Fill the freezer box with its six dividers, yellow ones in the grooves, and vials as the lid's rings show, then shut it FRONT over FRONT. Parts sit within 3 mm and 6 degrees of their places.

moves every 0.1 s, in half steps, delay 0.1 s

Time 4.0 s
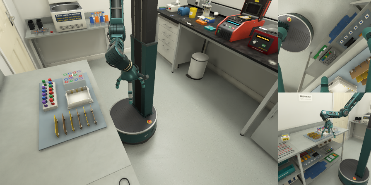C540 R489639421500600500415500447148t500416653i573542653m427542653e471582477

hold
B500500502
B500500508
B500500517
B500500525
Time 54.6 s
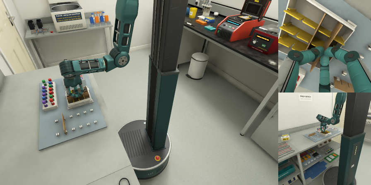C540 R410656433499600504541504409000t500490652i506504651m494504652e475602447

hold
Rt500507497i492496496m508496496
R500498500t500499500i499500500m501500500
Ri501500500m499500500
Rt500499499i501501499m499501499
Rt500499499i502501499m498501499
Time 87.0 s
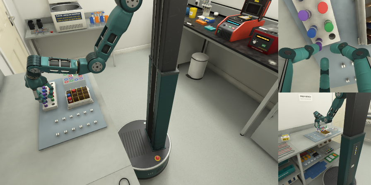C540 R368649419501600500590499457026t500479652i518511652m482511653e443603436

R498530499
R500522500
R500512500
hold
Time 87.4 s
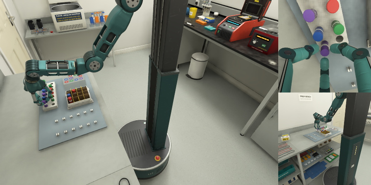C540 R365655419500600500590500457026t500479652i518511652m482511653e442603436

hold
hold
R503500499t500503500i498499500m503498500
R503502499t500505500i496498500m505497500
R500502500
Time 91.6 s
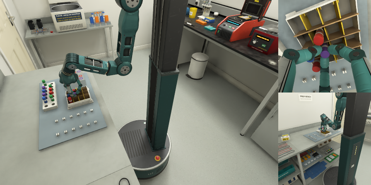C540 R404655435501600500591499458014t500485652i514508652m487507653e478618451

Rt500498500i502501500m498501500
Rt500498500i502501500m498501500
Rt500496500i503502500m497502500
R500498500m496502500
R500484500
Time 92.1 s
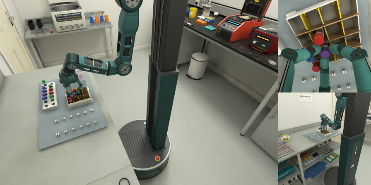C540 R404655435501600500591499458021t500482652i517510653m485509653e478618451

R498472499t500499500
R494470499t500499500
R480474497
R450486493
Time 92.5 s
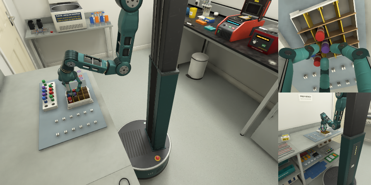C540 R403650435501600500591499458026t500479652i518511653m482511653e474618449

R416496489500502500500
R393500487
R387500485501502503500
R403500486
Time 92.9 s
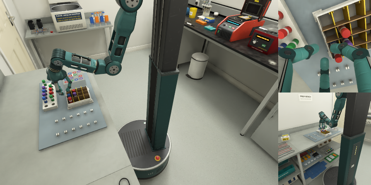C540 R384649433501600500590499457026t500479652i518511653m482511653e456612444

R426504490
R459516494
R485528498
R497528501
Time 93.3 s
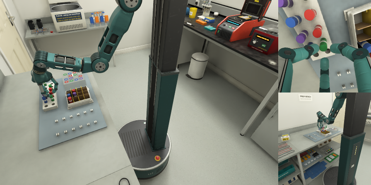C540 R371652431501600500590499457026t500479652i518511653m482511653e448608442

R500522500
R500512500
hold
hold
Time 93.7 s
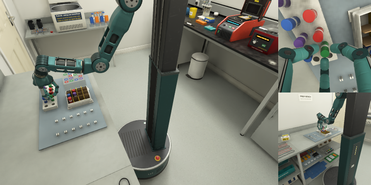C540 R370655431500600500590500457026t500479652i518511653m482511653e449608442

hold
R503502499t500505500i495497500m505497500
hold
Rt500505500m505497500
Rt500505500i495497500m505497500
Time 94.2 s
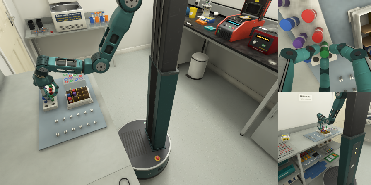C540 R371656431500600500590500457019t500482652i515509653m485509653e449608442

Rt500503500i497499500m503498500
Rt500503498i495497497m505497497
Rt500506496i491495494m509495494
R500498500t500508495i488493493m512493492
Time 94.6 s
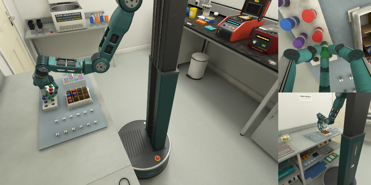C540 R371656431500600500590500457014t500484652i513507652m487508653e449608442

R500486500i489494494
R500468500m511494494
R500442500
R500424500
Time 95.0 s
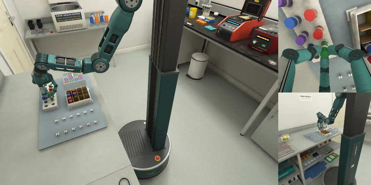C540 R371649431500600500590500457013t500485652i513507652m487507652e448608442

R501434503
R509456508
R533478527
R558494547
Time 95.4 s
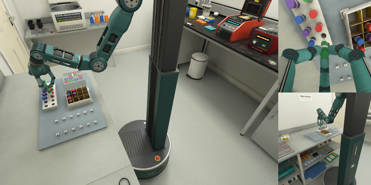C540 R372638432500600500590500457013t500485652i513507652m487507652e446606442

R576504560
R579508562
R559506545
R532504524
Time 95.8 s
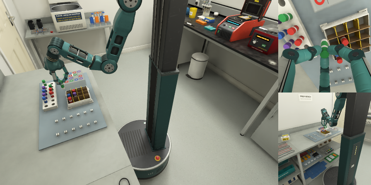C540 R389639445499600500590500457013t500485652i513507652m487507652e461614449

R511504509
hold
hold
hold
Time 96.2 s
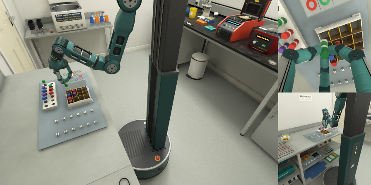C540 R391640446500600500590500457013t500485652i513507652m487507652e463615450

hold
hold
R500528500
R502554501
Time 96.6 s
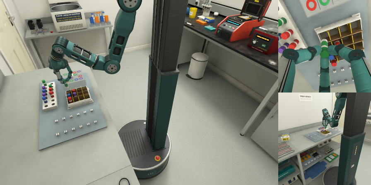C540 R391642446500600500590500457013t500485652i513507652m487507652e464615450

R502564501
R500560500
R502544501
R500526500
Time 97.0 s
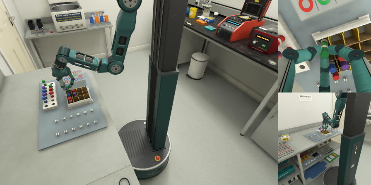C540 R391653447500600500590500457013t500485652i513507652m487507652e468616451

R500512500
hold
hold
R500500500500498500500t500506498i492495496m508495496
R500500500500496500500t500502499i497498498m503498498
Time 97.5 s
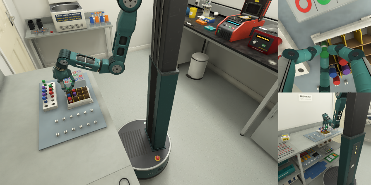C540 R391656447500600500590500457013t500485652i513507652m487507652e469617451

Rt500499500i501500500m499500500
hold
Rt500498500i501501500m499501500
Rt500498500i502501500m498501500
Rt500497500i503502500m497502500
R500498500i503502500m497502500
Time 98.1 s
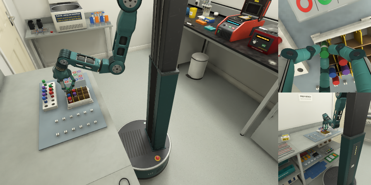C540 R391656447500600500591500459018t500482652i515508652m485509653e469617451

R500484500
R498468499t500499500i502501500m498501500
R490468497
R476478493
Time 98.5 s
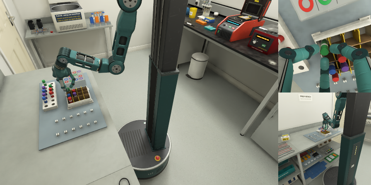C540 R391652447500600500591500458024t500480652i518510652m482510653e468617451

R441488481
R410496471500502500500t500499500
R404500470500504500500
R416504472
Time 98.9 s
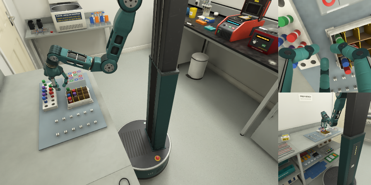C540 R376649442500600500591500458026t500479652i518511652m482511653e451610447

R449514483
R483526494
R498528499
R502524501
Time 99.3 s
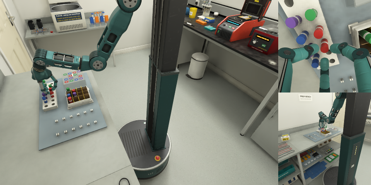C540 R367652439501600500590499457026t500479652i518511652m482511653e446607445

hold
R500506500
hold
hold
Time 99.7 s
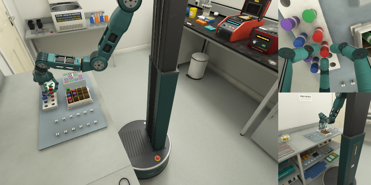C540 R367656439500600500590500457026t500479652i518511652m482511653e447607446

hold
hold
R499498502
hold
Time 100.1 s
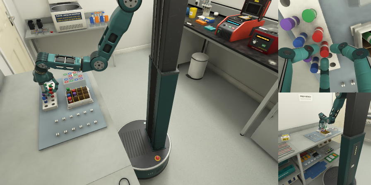C540 R367656439500600500590500457026t500479652i518511652m482511653e447607446

hold
hold
R502500501t500504500i496498500m504497500
R502502501
Rt500504500i496498500m505497500
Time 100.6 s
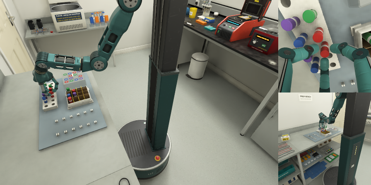C540 R367655439500600500590500457022t500481652i517510652m483510653e447607446

Rt500504501i496498500m505497500
Rt500504501i496498500m505497500
Rt500499500i496497500m501500500
Rt500503498i496498498m505497497
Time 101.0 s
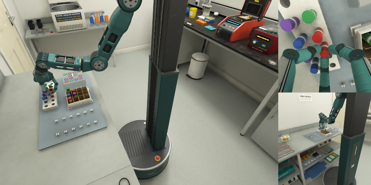C540 R367656439500600500590500457015t500484653i514508653m487508653e447607446

R500498500t500507496i492496495m509495494
R500486500
R498468499m508495496
R500444500
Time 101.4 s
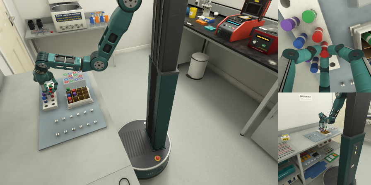C540 R367654439500600500590500457014t500484652i513507652m487507652e447607446

R500426500
R504434500
R512454500
R541476502
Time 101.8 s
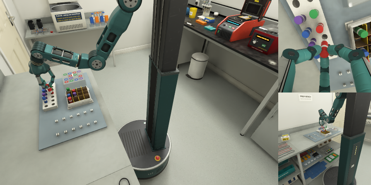C540 R368640439500600500590500457014t500484652i513507652m487507653e444606445

R573494502
R600500505
R615500507t500507497i492495496m510494495
R622502507t500508496i491494495m511493494
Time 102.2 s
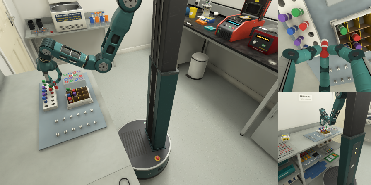C540 R385638440499600500590500457014t500484652i513507652m487507653e460614447

R621504508t500509496m511493494
R614506506m511493494
R605508505i490494495m511493494
R572506504m511493494
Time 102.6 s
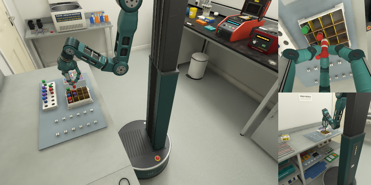C540 R411638441499600500590501457013t500485652i513507652m488507652e481619452

R540504503
R516504500t500507497i492495496m509494495
R503502499t500506498i494496497m507495496
Rm507494496
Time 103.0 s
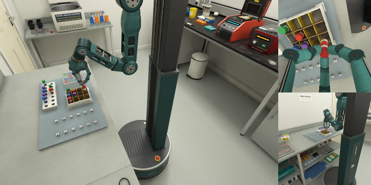C540 R419639442500600500590500457013t500484652i513507652m488507653e486619454

Rm507494496
R500504500t500506497m507494496
R500526500
R500550500502500501500
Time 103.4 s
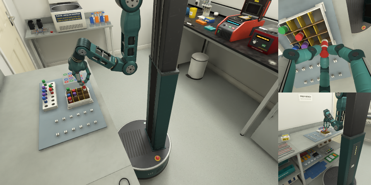C540 R419640442500600500590500457014t500484652i513507652m487507653e486619454

R500562500m507494496
R500560500m507494496
R500546500i493495496m508494495
R500528500i494496496m507494496
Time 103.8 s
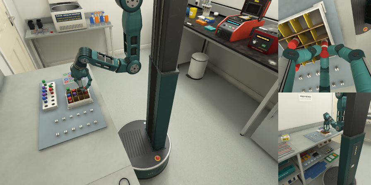C540 R419653442500600501590500457014t500484652i513507652m487507653e492619456

R500512500i494496496m507494496
Ri494496497m507494496
Ri493495497m508494496
Ri494495497m507494496
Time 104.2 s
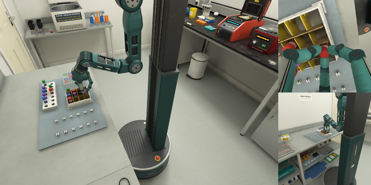C540 R419655442499600501590501457014t500484652i513507652m487507652e493619456

Rt500505498i495497497m505495497
R500500500500498500500t500502499i498499499m502498499
Rt500499500i501500500m499500500
R500500500500498500500t500499500i501501500m499501500
Rt500498500i502501500m498501500
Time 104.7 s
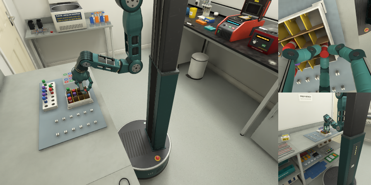C540 R419655442499600501591501458016t500483652i514508652m486508653e493619456

Rt500498500i502501500m498501500
Rt500496500i503502500m497502500
Rt500498500m496502500
R500498500t500498500i502501500
R500486500i502501500
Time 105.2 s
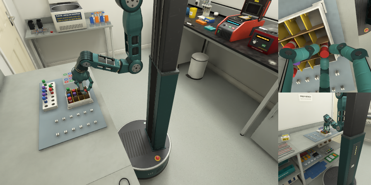C540 R419655442499600501591501458023t500479652i517510652m483510653e493619456

R498474499
R492470498
R482474496
R453486488
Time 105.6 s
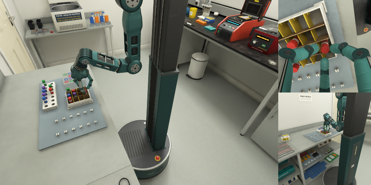C540 R418650442499600501591501458026t500479652i518511652m481511653e489619455

R422496478
R399500474
R388500472500502500500
R385500470
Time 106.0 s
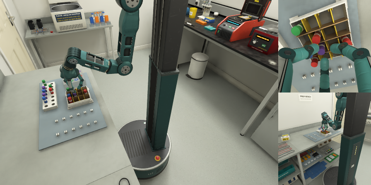C540 R403649438500600501591500458026t500479652i519511652m481511653e476618450

R385498470
R387498471499502502500
R391500471
R408500474
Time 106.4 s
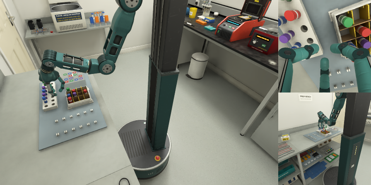C540 R378649431501600501590500457026t500479652i519511652m481511653e453610443

R430504481
R461518491
R488530497
R500528500
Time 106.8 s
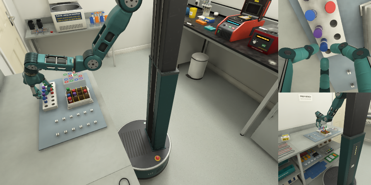C540 R362652427501600501590500457026t500479652i519511652m481511653e440602439

R503520499
R500512500
hold
R500500500
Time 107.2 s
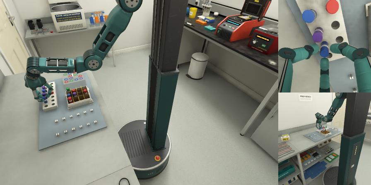C540 R362656427500600500590500457026t500479652i519511652m481511653e441602439

hold
Rt500503500i498499500m503498500
Rt500505500i496498500m505497500
R500502500t500505500
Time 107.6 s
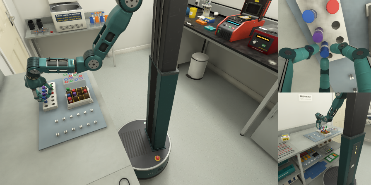C540 R362655427500600500590501457024t500480652i518510652m483510653e441602439

Rt500505500i496498500m505497499
Rt500505500i496498500m505497499
Rt500501500i498499500m501500500
Rt500503498i496498498m505497498
Rt500506496i492495495m509495495
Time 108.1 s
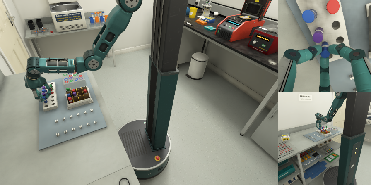C540 R362656427500600500590501457015t500485653i515508653m486508653e441602439

R500498500t500509496i489494494m512493493
R500484500t500508496
R500466500
R500440500
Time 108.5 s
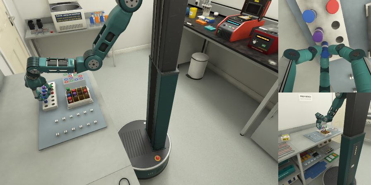C540 R362654427500600500590501457013t500486652i514508652m488507652e441602439

R500422500
R505432503498502499500
R515458509499504497500
R544482527501512498500
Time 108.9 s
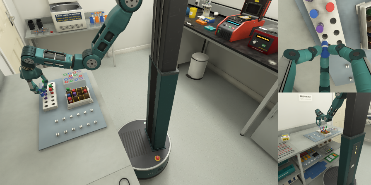C540 R363639427500600500590500456013t500486652i514508652m488507652e439601439

R572494546500520500500
R593500559500526500500
R602502567501530498500
R604506568501530498500
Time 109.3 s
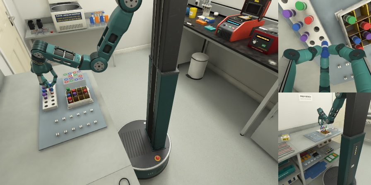C540 R376638436499600500583500445013t500486652i514508652m488507652e449608443

R595510560501526498500
R567508543501518498500
R537506525501512498500
R515504509
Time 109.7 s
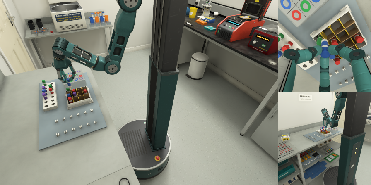C540 R397639449499600500571500429013t500486652i514508652m488507652e465616449

hold
R500500500
hold
R500504500
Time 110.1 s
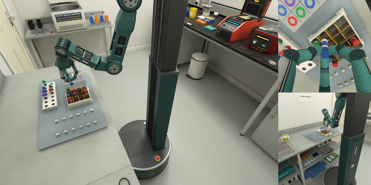C540 R398639450500600500570500428013t500486652i514508652m488507652e465616449

R500528500
R499554502499500497500
R499562502
R500558500
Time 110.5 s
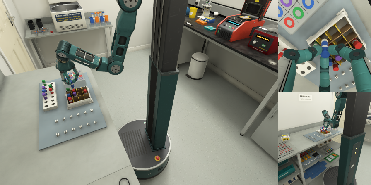C540 R398645450501600500570499428013t500486652i514508652m488507652e467616450

R500544500
R500526500
hold
R500502500
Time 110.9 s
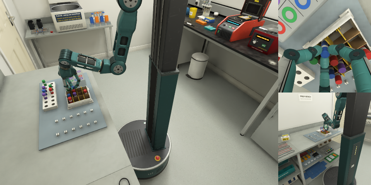C540 R398655450501600500570499428013t500486652i514508652m488507652e471617451

hold
hold
R500500500499498502500t500504498i495497497m505497497
R500500500499496502500t500501500i499500500m501500500
R500500500500498500500t500499500i501500500m499500500
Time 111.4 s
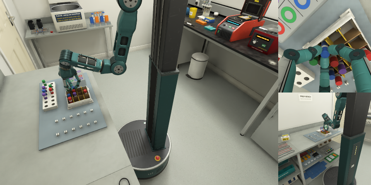C540 R398655450501600500570499429014t500486652i514508652m487507652e471617451

Rt500498500i501501500m499501500
Rt500498500i502501500m498501500
Rt500497500i502501500m498501500
Rt500497500i503502500m497502500
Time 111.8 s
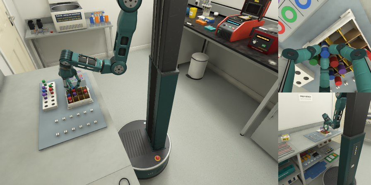C540 R398655450501600500571499429019t500482652i516509652m485509653e471617451

R500498500t500497500i502501500m497502500
R502484501t500498500
R500472500
R494470499500498500500t500499500
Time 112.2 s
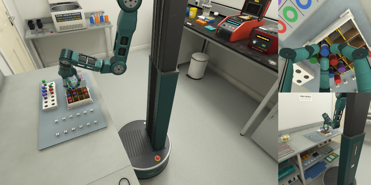C540 R398652450501600500571499429025t500479652i518510652m482510653e470617451

R480474497500496500500
R447486496500490500500
R414496495500482500500
R392500493500478500500
